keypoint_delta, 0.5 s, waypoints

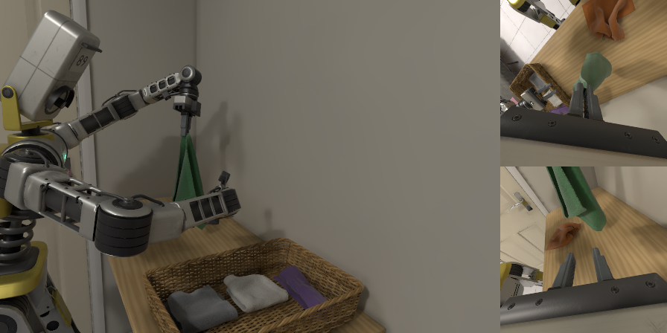R -127 343 943, -38 42 82, 93 16 35, 30. L -225 139 1175, -5 96 -27, 36 27 89, 4. Base. Camera 532, 1 21 98, 100 -4 0

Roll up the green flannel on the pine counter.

R502508504497489502496481508 L504500497489498497486501509 B500500500
